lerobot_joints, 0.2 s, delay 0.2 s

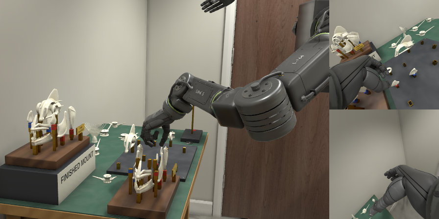R joints 43 132 -26 128 91 -37 119, 427 -405 497, 72 45 -53, 47 -88 -12, 81, tips 13 -10 103, 18 89 104, 3 90 105, -11 90 102, -24 88 86. L joints 48 48 -68 113 32 -62 72, 510 121 90, 0 -24 -97, -100 1 0, 14, tips 12 -26 104, 20 -52 105, 5 -53 105, -8 -33 55, -18 -33 50. Torso joints 767. Base. Camera 306 1133 424, 17 -96 -22, -98 -19 3
{"right_j1.pos": 42.6, "right_j2.pos": 131.8, "right_j3.pos": -25.8, "right_j4.pos": 128.4, "right_j5.pos": 90.7, "right_j6.pos": -36.7, "right_j7.pos": 119.0, "right_grip.pos": 100, "right_thumb_x.pos": 12.5, "right_thumb_y.pos": -10.4, "right_thumb_z.pos": 103.3, "right_index_x.pos": 17.8, "right_index_y.pos": 89.0, "right_index_z.pos": 104.3, "right_middle_x.pos": 3.3, "right_middle_y.pos": 89.6, "right_middle_z.pos": 105.3, "right_ring_x.pos": -10.6, "right_ring_y.pos": 89.9, "right_ring_z.pos": 102.2, "right_little_x.pos": -23.6, "right_little_y.pos": 87.9, "right_little_z.pos": 85.8, "left_j1.pos": 47.6, "left_j2.pos": 47.5, "left_j3.pos": -68.3, "left_j4.pos": 113.3, "left_j5.pos": 32.0, "left_j6.pos": -62.3, "left_j7.pos": 71.6, "left_grip.pos": 17, "left_thumb_x.pos": 12.3, "left_thumb_y.pos": -25.9, "left_thumb_z.pos": 104.2, "left_index_x.pos": 20.1, "left_index_y.pos": -52.2, "left_index_z.pos": 105.5, "left_middle_x.pos": 5.2, "left_middle_y.pos": -52.9, "left_middle_z.pos": 105.0, "left_ring_x.pos": -8.1, "left_ring_y.pos": -33.4, "left_ring_z.pos": 55.0, "left_little_x.pos": -18.2, "left_little_y.pos": -33.0, "left_little_z.pos": 50.3, "t1.pos": 766.5, "forward.pos": 0.0, "left.pos": 0.0, "turn_left.pos": 0.0}

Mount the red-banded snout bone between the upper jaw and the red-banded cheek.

{"right_j1.pos": 42.6, "right_j2.pos": 131.8, "right_j3.pos": -25.9, "right_j4.pos": 128.4, "right_j5.pos": 90.6, "right_j6.pos": -36.6, "right_j7.pos": 118.9, "right_grip.pos": 100, "right_thumb_x.pos": 12.5, "right_thumb_y.pos": -10.3, "right_thumb_z.pos": 103.3, "right_index_x.pos": 17.8, "right_index_y.pos": 89.0, "right_index_z.pos": 104.3, "right_middle_x.pos": 3.3, "right_middle_y.pos": 89.6, "right_middle_z.pos": 105.3, "right_ring_x.pos": -10.6, "right_ring_y.pos": 89.9, "right_ring_z.pos": 102.2, "right_little_x.pos": -23.6, "right_little_y.pos": 87.8, "right_little_z.pos": 85.8, "left_j1.pos": 46.1, "left_j2.pos": 46.4, "left_j3.pos": -69.5, "left_j4.pos": 111.0, "left_j5.pos": 29.3, "left_j6.pos": -60.0, "left_j7.pos": 72.4, "left_grip.pos": 18, "left_thumb_x.pos": 12.3, "left_thumb_y.pos": -25.9, "left_thumb_z.pos": 104.1, "left_index_x.pos": 20.1, "left_index_y.pos": -51.9, "left_index_z.pos": 105.5, "left_middle_x.pos": 5.2, "left_middle_y.pos": -52.9, "left_middle_z.pos": 105.0, "left_ring_x.pos": -8.1, "left_ring_y.pos": -33.3, "left_ring_z.pos": 54.3, "left_little_x.pos": -18.1, "left_little_y.pos": -33.0, "left_little_z.pos": 50.5, "t1.pos": 766.7, "forward.pos": 0.0, "left.pos": 0.0, "turn_left.pos": 0.0}
